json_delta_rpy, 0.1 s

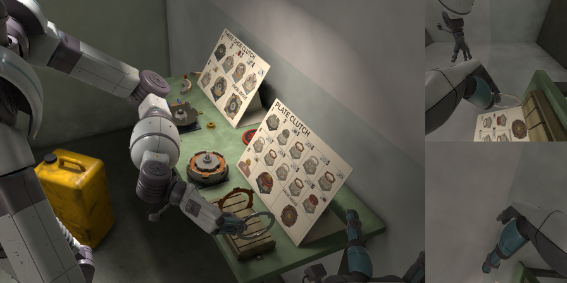R 700 -600 1232, 66 74 11, 74 -62 -24, 119, tips 21 -14 152, 30 130 154, 6 130 155. L 537 -288 978, 87 1 -49, -16 95 -26, 0, tips 20 -49 152, 26 -64 153, 9 -54 85. Camera 264 -1004 1827, 21 77 -61, 96 -26 0

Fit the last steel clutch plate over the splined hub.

{"left": {"position": {"x": 0.4, "y": -0.1, "z": 22.6}, "thumb": {"thumb_x": 0.5, "thumb_y": -2.9, "thumb_z": -2.0}, "index": {"index_x": 0.8, "index_y": 3.5, "index_z": -2.0}, "middle": {"middle_x": 0.0, "middle_y": 0.0, "middle_z": -1.3}}}
